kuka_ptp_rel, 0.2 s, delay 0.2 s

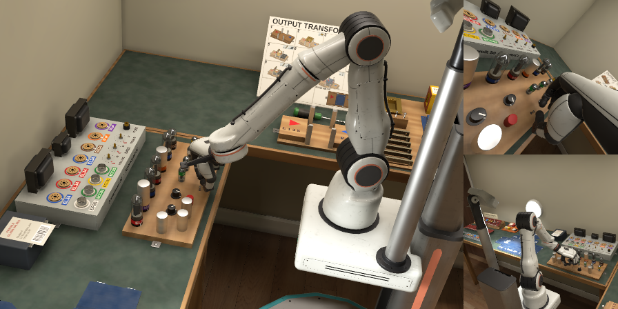R joints -17 5 136 -77 59 104, 485 -32 50, -2 -14 -99, 52 -85 11, 2, tips 25 49 154, 26 83 156, 9 62 105, -14 57 93, -30 55 84. Torso joints 516. Base. Camera 232 1339 1152, 10 -81 -58, -98 -19 9

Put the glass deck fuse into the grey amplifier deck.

PTP_REL {A1 0.06, A2 0.53, A3 -0.01, A4 -0.30, A5 -0.33, A6 0.66}
GRIP(5.1)
